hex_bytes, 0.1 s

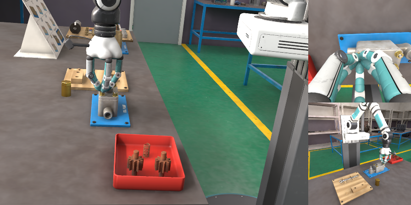R -120 339 1011, 0 100 0, 75 0 67, 4, tips 0 -9 145, 12 -5 147, 6 7 145, -6 9 147, -11 -3 147. Camera 441, 3 35 94, 100 -9 0

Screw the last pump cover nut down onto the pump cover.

7FF8097FD80880058EE67800800800800800800800800800800800800800800800
